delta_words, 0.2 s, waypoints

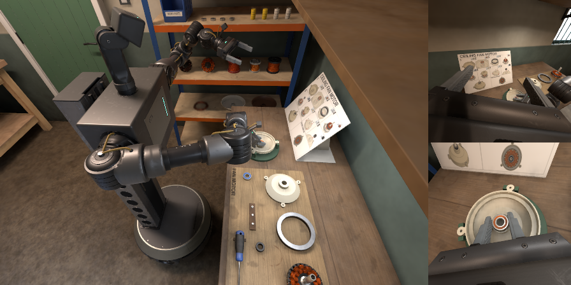R 214 779 732, 69 67 26, 35 0 -94, 34. L 126 422 959, 85 22 -48, -52 13 -85, 110. Base. Camera 1628, -3 73 68, 100 4 0

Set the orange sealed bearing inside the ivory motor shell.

R right 0 tipaway 0 open 14 L right 0
